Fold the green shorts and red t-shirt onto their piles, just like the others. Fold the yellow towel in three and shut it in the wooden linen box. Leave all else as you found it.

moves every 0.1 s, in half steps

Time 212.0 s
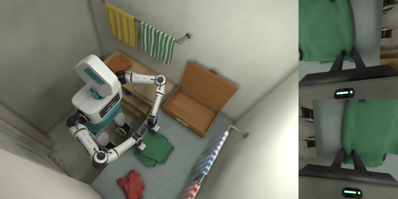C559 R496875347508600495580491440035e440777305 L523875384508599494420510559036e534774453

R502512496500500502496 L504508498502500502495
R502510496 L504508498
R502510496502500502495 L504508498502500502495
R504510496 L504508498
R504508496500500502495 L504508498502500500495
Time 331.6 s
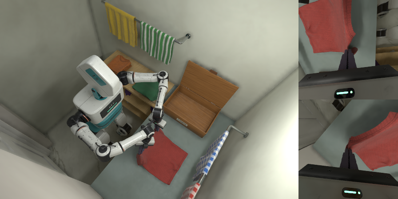C559 R498838332480594474597523511002e447767314 L531838378509599493420511559003e537769457

R500500500497488508500
R500502500498492506500
hold
hold
hold
hold
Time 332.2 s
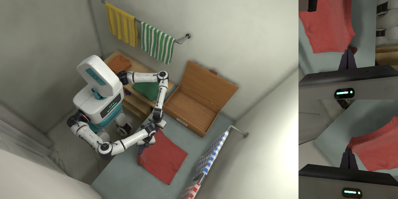C559 R498838333477593470594529519002e448766316 L531838378508599494420510559003e537769457

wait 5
R498502502502500500500 L500502500
R498504504502500498500 L498504502
R500510506504500496500 L496510504
R499516510509500493500 L496514504
R499520514511502491500 L492518503
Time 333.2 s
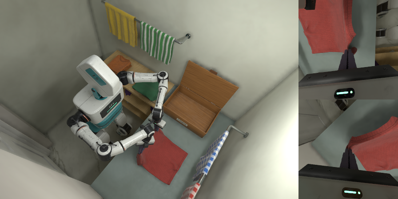C559 R498840334480595474595525519002e447767314 L531840379508599494420510559003e537770457

R497524516513504489500 L490522505
R497526518513504487500 L490524505
R498526520513506487500 L488522505
R498522520511510487500 L486522505500502500500
R497522518509514487500 L488520505500504500500
